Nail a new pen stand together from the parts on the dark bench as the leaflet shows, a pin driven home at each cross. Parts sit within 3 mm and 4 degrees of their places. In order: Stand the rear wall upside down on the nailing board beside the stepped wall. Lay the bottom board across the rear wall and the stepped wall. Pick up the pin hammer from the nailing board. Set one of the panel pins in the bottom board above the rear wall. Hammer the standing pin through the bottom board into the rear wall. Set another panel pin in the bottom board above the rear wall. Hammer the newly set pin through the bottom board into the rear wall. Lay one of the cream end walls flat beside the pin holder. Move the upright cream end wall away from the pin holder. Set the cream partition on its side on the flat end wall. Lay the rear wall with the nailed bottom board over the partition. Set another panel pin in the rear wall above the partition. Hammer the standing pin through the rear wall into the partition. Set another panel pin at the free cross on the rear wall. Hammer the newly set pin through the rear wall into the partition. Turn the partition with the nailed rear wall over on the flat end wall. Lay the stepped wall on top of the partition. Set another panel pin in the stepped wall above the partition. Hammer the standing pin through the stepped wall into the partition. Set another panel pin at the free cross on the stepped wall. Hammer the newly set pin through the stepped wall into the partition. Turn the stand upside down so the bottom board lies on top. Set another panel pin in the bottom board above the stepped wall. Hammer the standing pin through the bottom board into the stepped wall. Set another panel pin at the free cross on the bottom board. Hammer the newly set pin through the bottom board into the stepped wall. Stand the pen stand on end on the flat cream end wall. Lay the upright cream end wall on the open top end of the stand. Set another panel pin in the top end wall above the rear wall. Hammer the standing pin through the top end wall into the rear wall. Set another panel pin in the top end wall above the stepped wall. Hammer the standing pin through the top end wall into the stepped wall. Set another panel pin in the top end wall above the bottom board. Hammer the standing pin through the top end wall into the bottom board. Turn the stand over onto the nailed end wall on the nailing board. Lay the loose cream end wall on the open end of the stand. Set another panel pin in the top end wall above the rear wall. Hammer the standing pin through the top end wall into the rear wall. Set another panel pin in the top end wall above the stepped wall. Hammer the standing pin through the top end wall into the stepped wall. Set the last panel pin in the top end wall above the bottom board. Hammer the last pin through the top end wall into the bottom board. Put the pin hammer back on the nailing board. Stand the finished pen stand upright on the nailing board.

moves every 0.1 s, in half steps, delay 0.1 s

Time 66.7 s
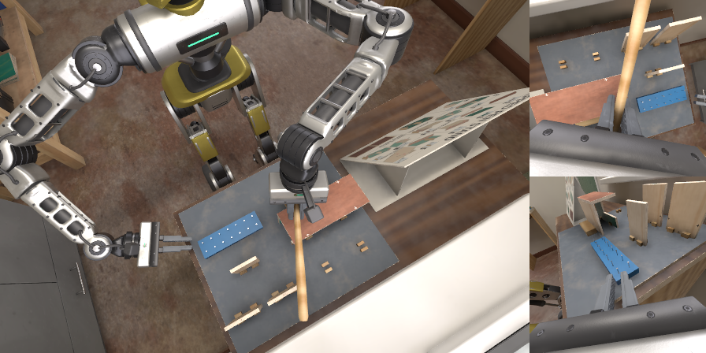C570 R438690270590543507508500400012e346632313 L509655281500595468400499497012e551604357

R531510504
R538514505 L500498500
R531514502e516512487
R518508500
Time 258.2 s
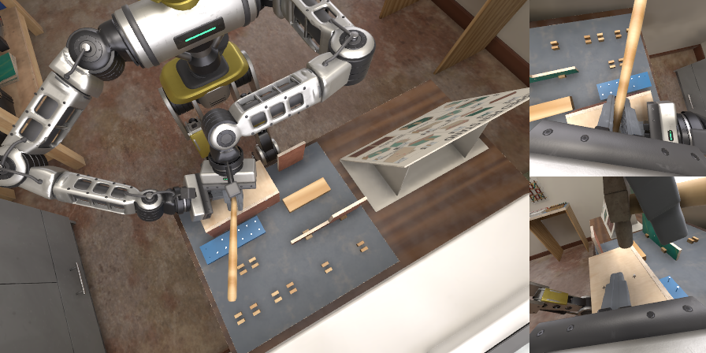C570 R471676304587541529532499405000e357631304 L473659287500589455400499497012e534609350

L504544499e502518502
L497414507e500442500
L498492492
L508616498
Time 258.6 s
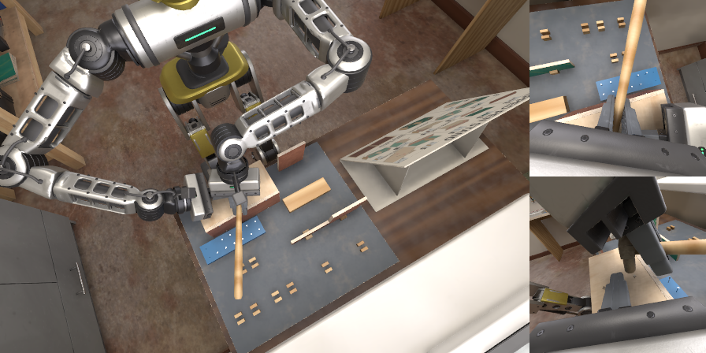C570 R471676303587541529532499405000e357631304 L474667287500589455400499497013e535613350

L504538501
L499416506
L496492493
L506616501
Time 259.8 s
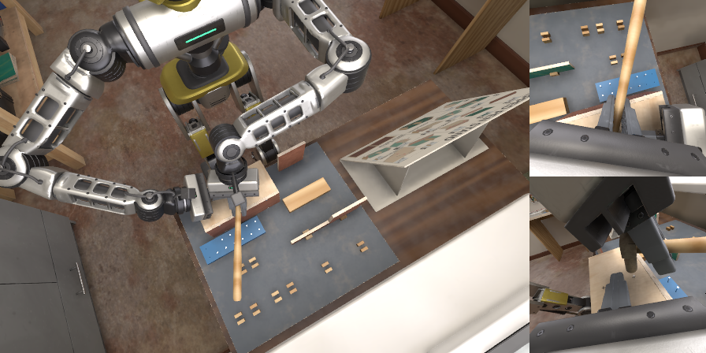C570 R471676303587541529532499405000e357631304 L474672286500589455400499497012e534615350

L500516500
hold
hold
hold
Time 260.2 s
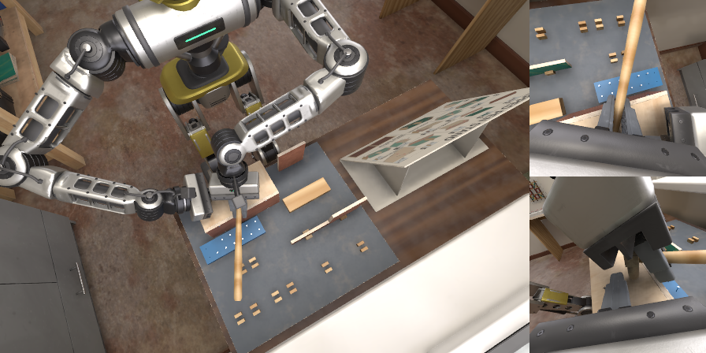C570 R471676304587541529532499405000e357631304 L474674286500589455400499497012e534617350

hold
L502504500
L502496500
L500502498
L500510498
L500512500
hold
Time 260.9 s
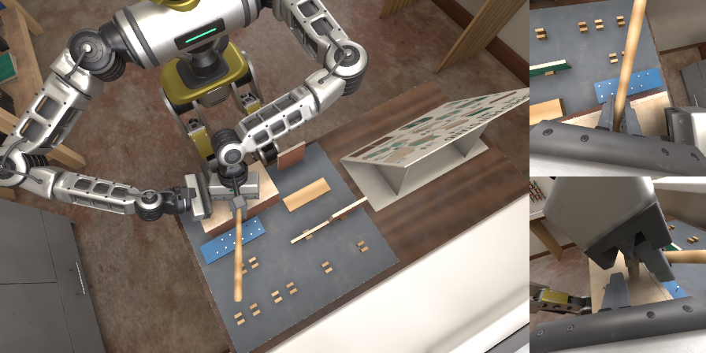C570 R471676304587541529532499405000e357631304 L474674286500589455400499497012e534617350

hold
hold
hold
L500492502
L498472502
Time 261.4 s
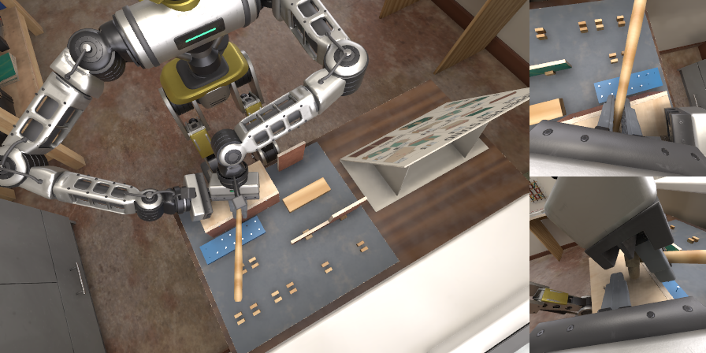C570 R471676304587541529532499405000e357631304 L474674286500590455400499497012e534617350

L496442503
L497428505
L499436504
L498456502
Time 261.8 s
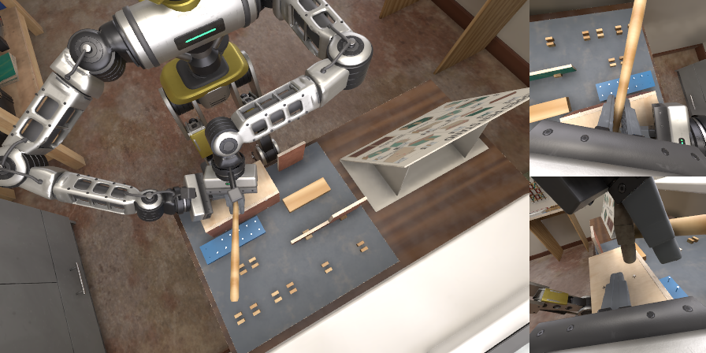C570 R471676304587541529532499405000e357631304 L473663287500589455400499497012e534612350

L498478502
L500510500
L509610496
L513676495
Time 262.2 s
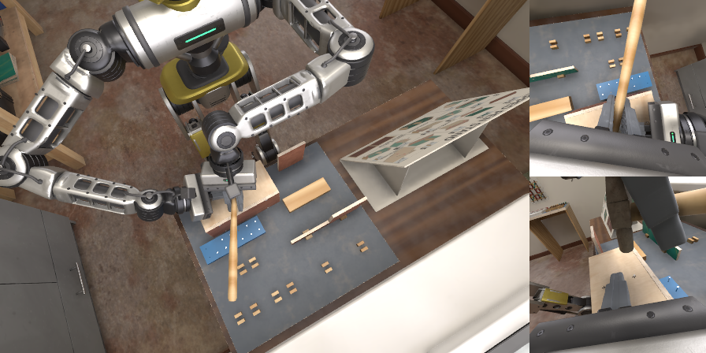C570 R471676304587541529532499405000e357631304 L473662287500589455400499497012e534609350

L504544501e502520502
L499500496
hold
L500502498
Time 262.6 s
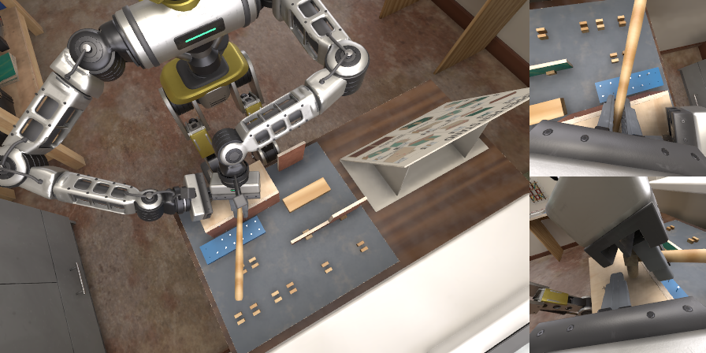C570 R471676304587541529532499405000e357631304 L474674286500589455400499497013e534617350

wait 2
L499500496
L499498494
L499504494498500500500
L500510498
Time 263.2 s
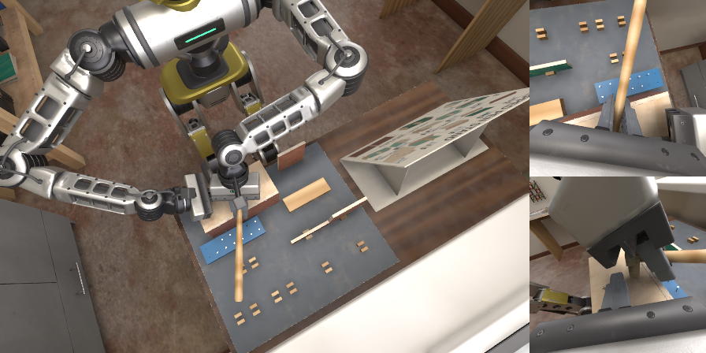C570 R471676304587541529532499405000e357631304 L474674285500589455400499497012e534617350

hold
hold
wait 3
L498492502
L498472502
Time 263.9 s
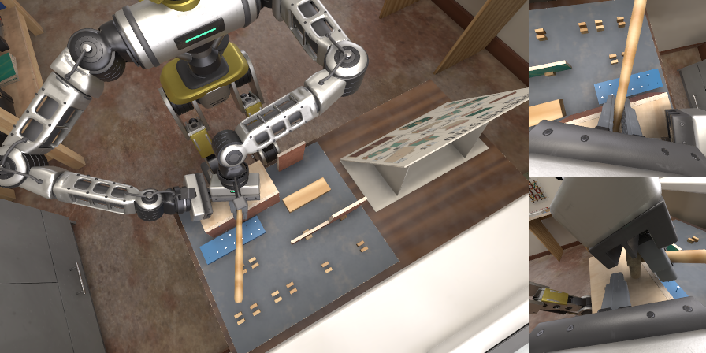C570 R471676304587541529532499405000e357631304 L474674285500589455400498497012e534618350

L498442502
L497428505
L497436505
L498454502
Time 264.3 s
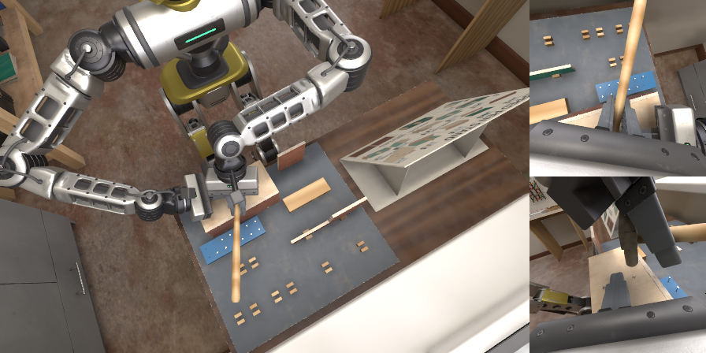C570 R471676304587541529532499405000e357631304 L474664286500589454400499497013e534613350

L500476500
L502510500
L507610496
L513676495
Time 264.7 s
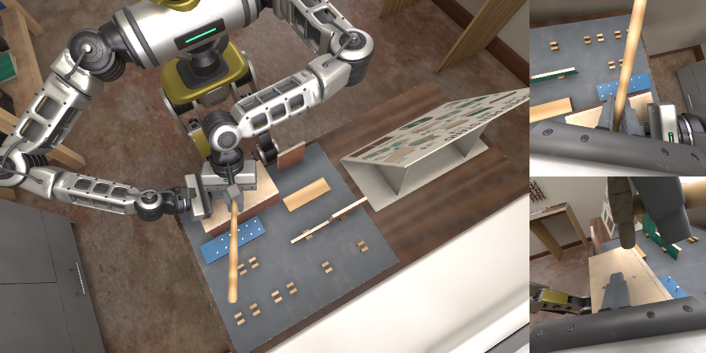C570 R471676304587541529532499405000e357631304 L474660286500589455400499497012e534610350

L502544502
L497414507
L496490493e500492500
L508614498e496552501
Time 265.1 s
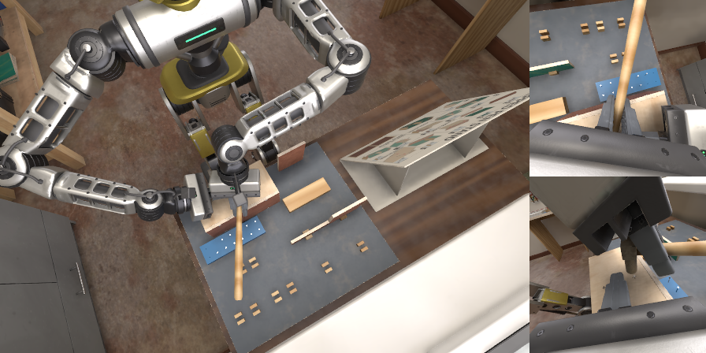C570 R471676303587541529532499405000e357631304 L474667286500589455400498497013e535615350

L502538502
L496400503
L491406494
L496490501
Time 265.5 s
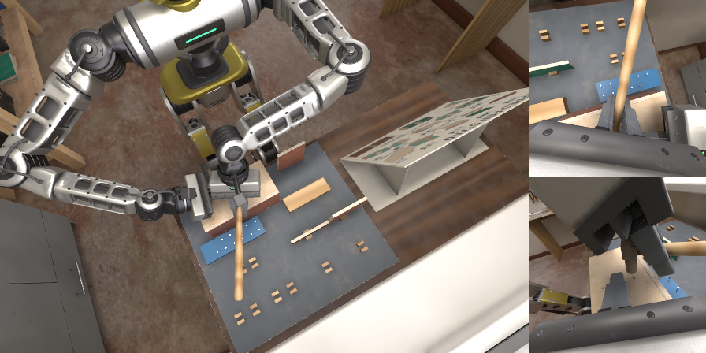C570 R471676303587541529532499405000e357631304 L474667286500589455400498497013e535614350

L501562496
L503570493
L502552498
L500530500
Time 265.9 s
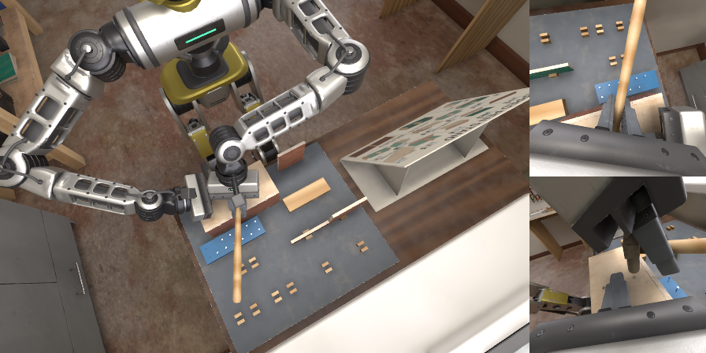C570 R471676303587541529532499405000e357631304 L474672285500589455400499497013e534617350

L500514500
hold
hold
hold
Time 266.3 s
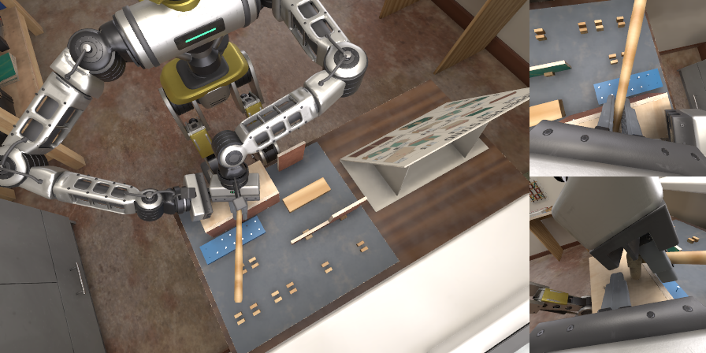C570 R471676304587541529532499405000e357631304 L474675285500589455400498497012e534618350

hold
L500502502
L500496502
L500502502
L500508500
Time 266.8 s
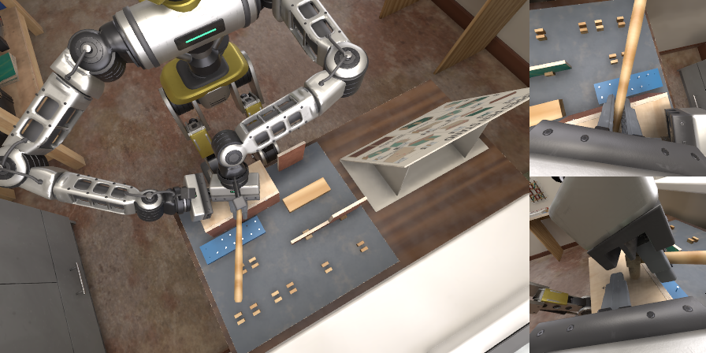C570 R471676303587541529532499405000e357631304 L474674285500589455400498497012e534618350

L500510500
hold
hold
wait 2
L500492502
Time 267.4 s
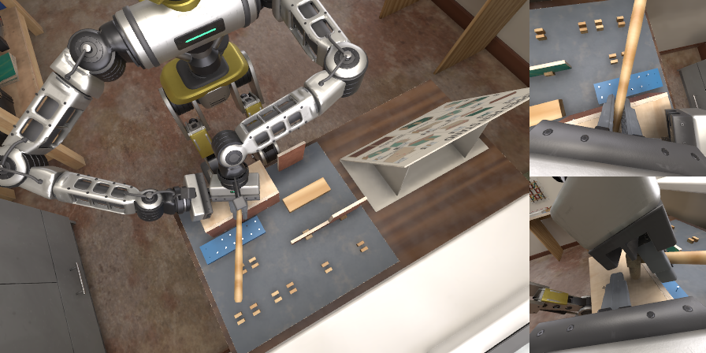C570 R471676304587541529532499405000e357631304 L474675285500589455400498497012e534618350

L501470504
L498442502
L497428505
L497438505
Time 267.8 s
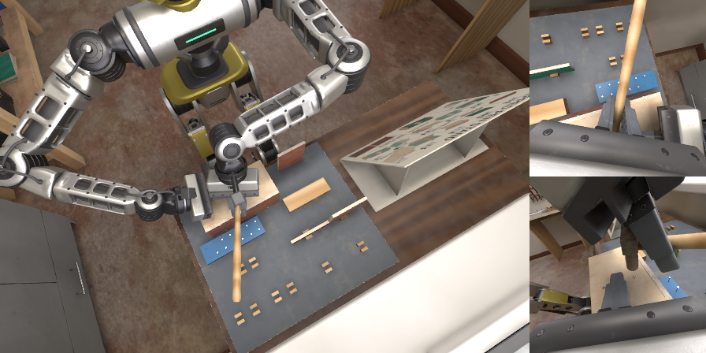C570 R471676304587541529532499405000e357631304 L474667286500589454400498497012e534615350

L498456502
L500478500
L502510500
Re502500500 L507606496e502550500
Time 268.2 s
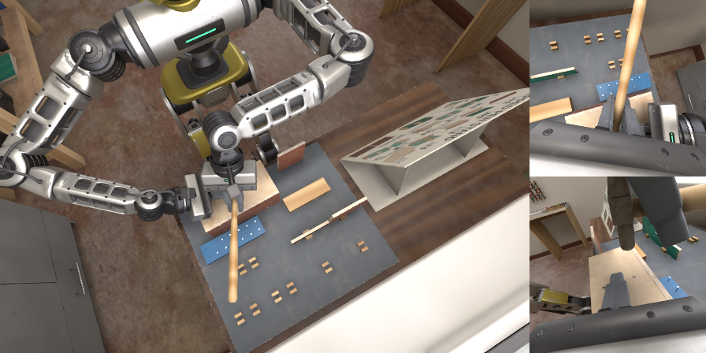C570 R471676304587541529532499405000e357631304 L474659286500589455400498497012e534610350

L514672497e498586502
L502544502e502518502
L498414509
L497490495
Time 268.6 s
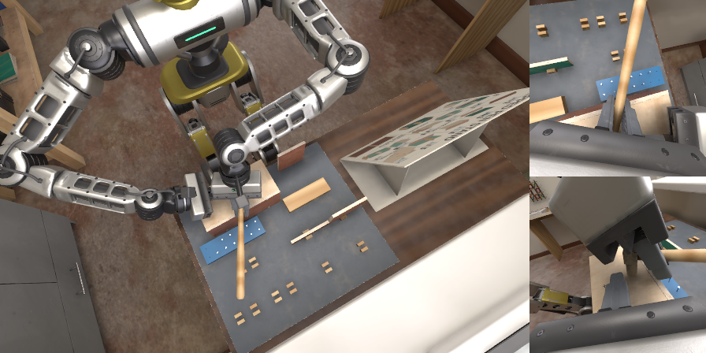C570 R471676304587541529532499405000e357631304 L475672287500590456400498497013e535617350

L508610498
L504536499
L499402504
L491408496
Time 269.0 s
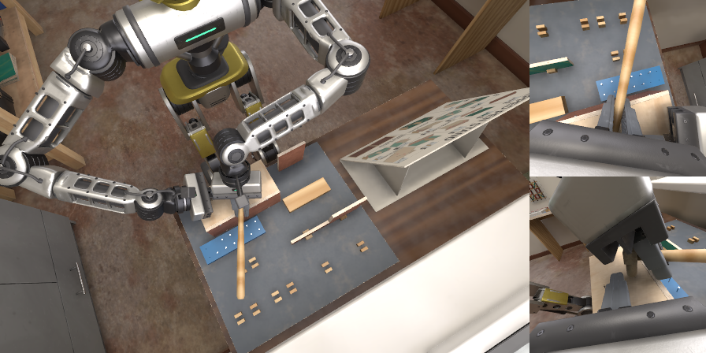C570 R471676304587541529532499405000e357631304 L475671286500590456400498497013e535618351

L496490501
L501560496
L503570493
L500552498e496522499
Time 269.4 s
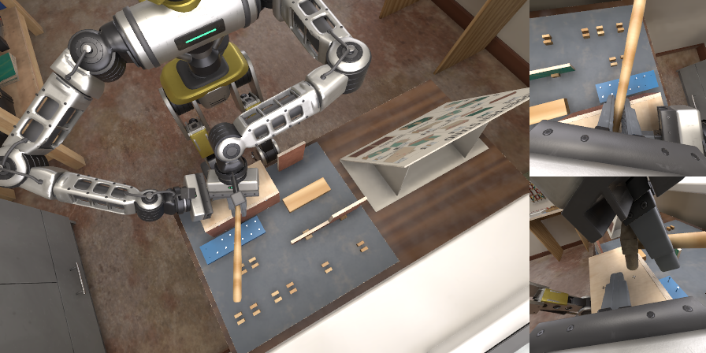C570 R471676303587541529532499405000e357631304 L474670286500589455400499497013e534615350

L500530500e498510500
L500512500e500502500
hold
hold
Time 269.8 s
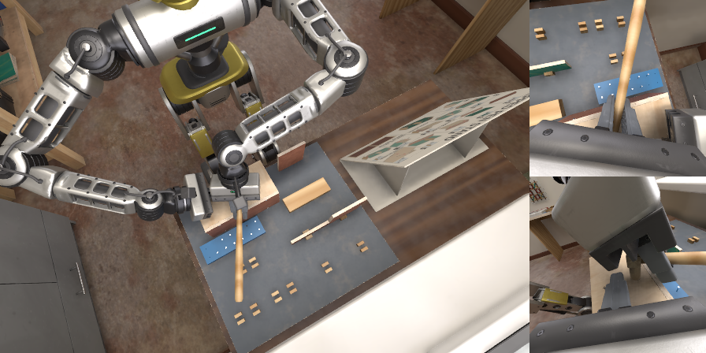C570 R471676304587541529532499405000e357631304 L474675285500589455400498497013e534618350

hold
hold
L500502500
L500496500
L500502500
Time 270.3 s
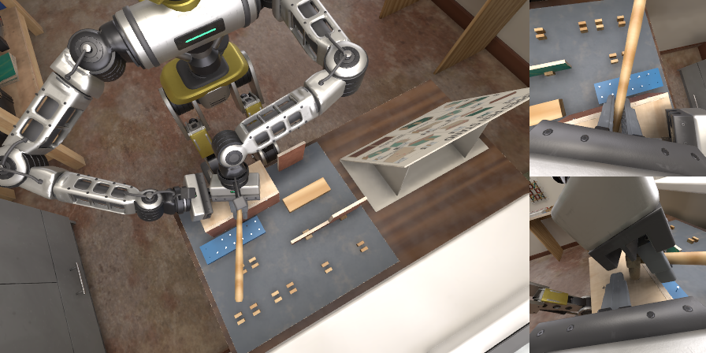C570 R471676304587541529532499405000e357631304 L474675285500589455400498497013e534618350

L500510500
hold
hold
hold
hold
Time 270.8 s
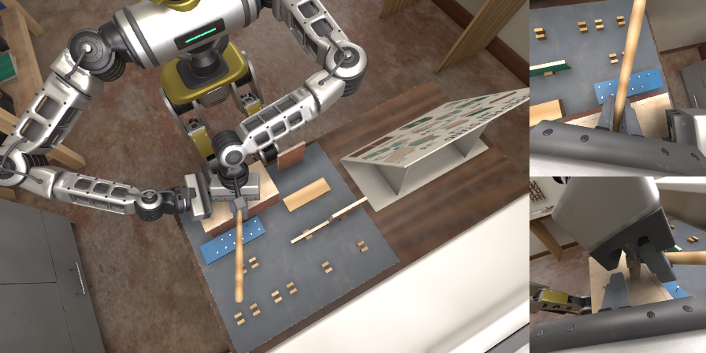C570 R471676304587541529532499405000e357631304 L474675285500589455400498497013e534618350

hold
L500492502
L499470504
L498442502
L499428504
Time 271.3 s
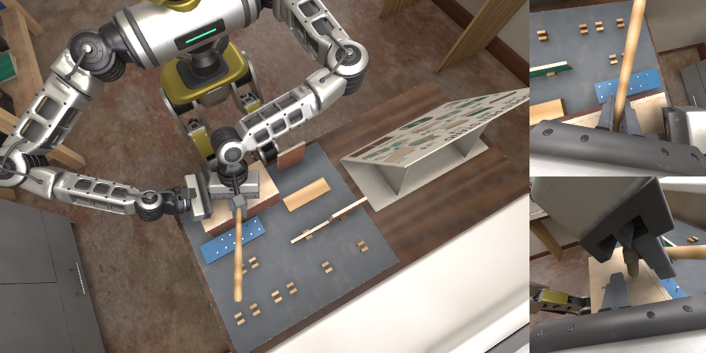C570 R471676303587541529532499405000e357631304 L474671286500589455400498497013e534617350

L499436504
L496454503
L498478500
L500510500
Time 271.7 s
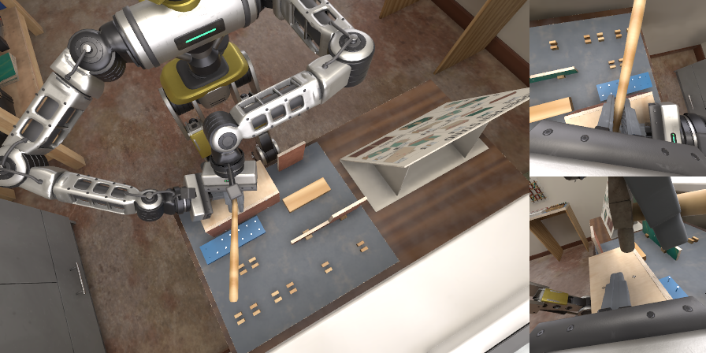C570 R471676304587541529532499405000e357631304 L473659286500589455400498497013e534610350

L509610496
L513676495
L504544501
L500504498
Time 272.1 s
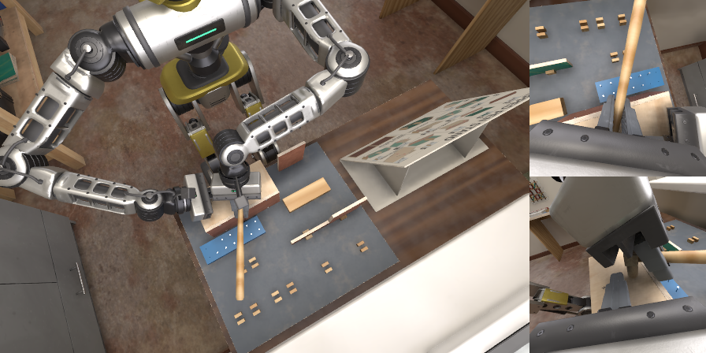C570 R471676303587541529532499405000e357631304 L475674286500589455400498497013e534618350

L500508500500500500500
L500502500
hold
hold
hold
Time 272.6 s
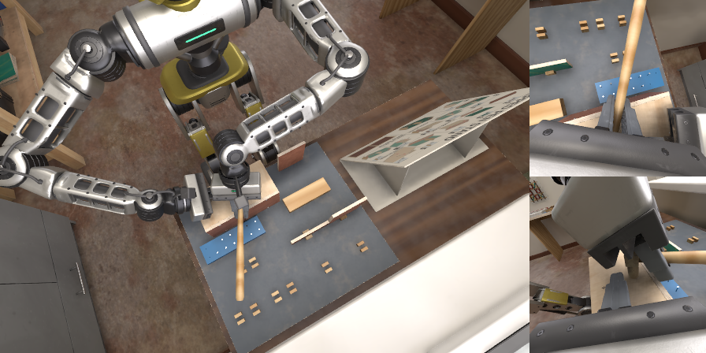C570 R471676304587541529532499405000e357631304 L475675286500589455400498497013e534618350

R500500500 L498498498
L498498498500500498500
L498502498
L500510498
hold
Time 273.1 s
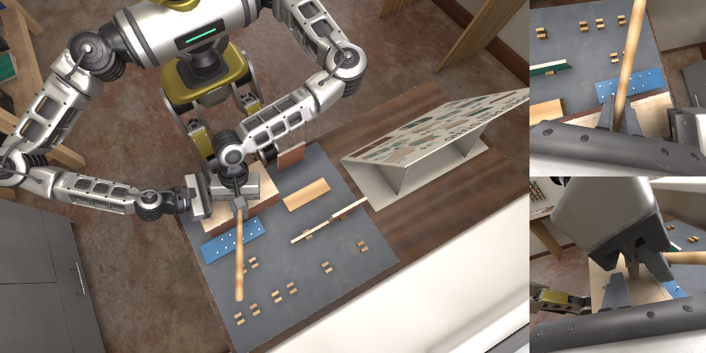C570 R471676304586541529532499405000e357631304 L474675286501589455400499497013e534618350

L500510500
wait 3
L502516500
L502524498
L504534497
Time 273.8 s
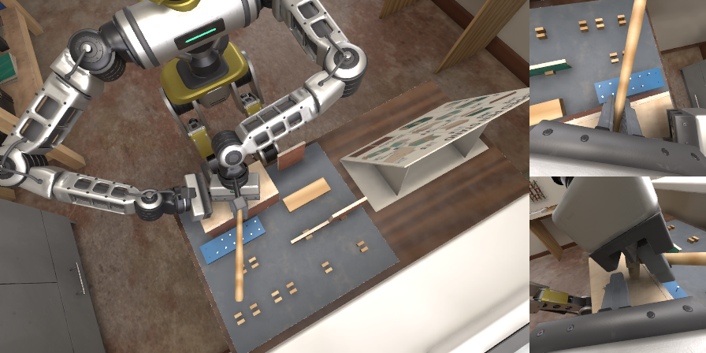C570 R471676304586541529532499405000e357631304 L474675286501589455400499497013e534618350

L504542497
L506544499
hold
hold
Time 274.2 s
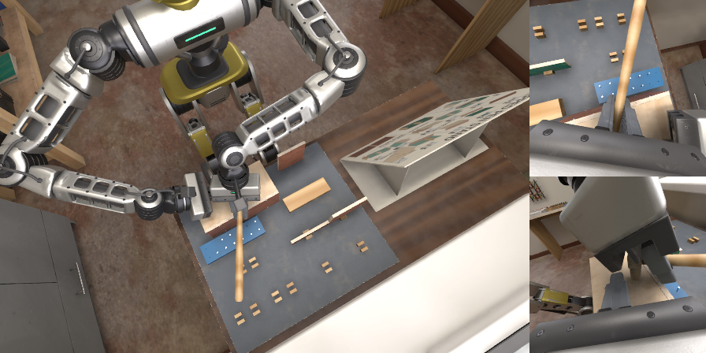C570 R471676304586541529532499405000e357631304 L474675285500590456400498497013e533619350

hold
hold
L505544497
L505546497
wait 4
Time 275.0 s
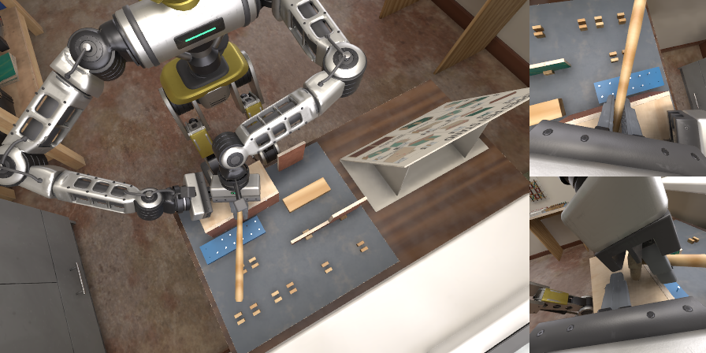C570 R471676304586541529532499405000e357631304 L474675285500590457400498497013e533619350

hold
hold
hold
hold
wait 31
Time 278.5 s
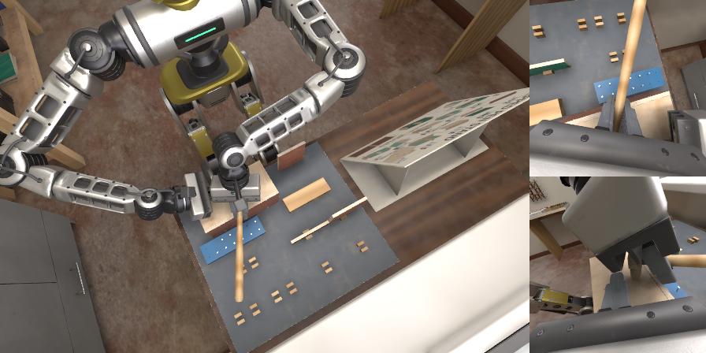C570 R471676304586541529532499405000e357631304 L474676285500590457400498497013e533619350

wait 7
L504534499
L502522500
L502516502
L500510502
L500508500
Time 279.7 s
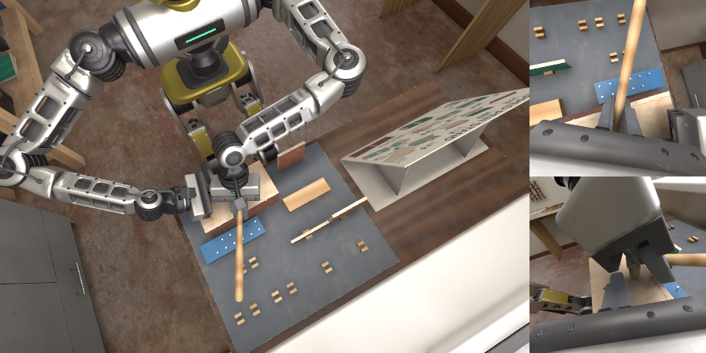C570 R471676304586541529532499405000e357631304 L474675285500590456400499497013e534619350

hold
hold
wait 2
R493486497 L502484500
R484470491 L503458493499498504500
